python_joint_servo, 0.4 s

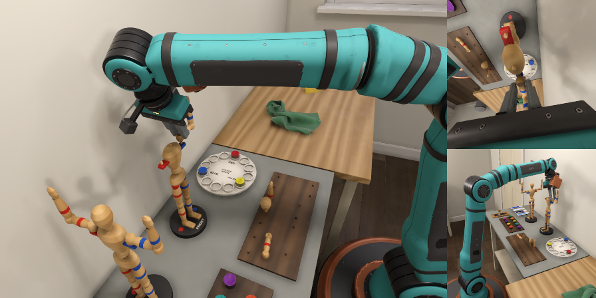R joints -21 7 82 -21 97 107, 694 156 306, 2 -37 -93, 100 4 0, 18. Camera 324 562 679, 41 -66 -63, -88 -48 -7
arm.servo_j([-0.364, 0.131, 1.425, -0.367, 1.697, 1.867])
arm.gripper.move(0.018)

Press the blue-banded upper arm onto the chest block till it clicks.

arm.servo_j([-0.364, 0.129, 1.446, -0.366, 1.679, 1.875])
arm.gripper.move(0.000)
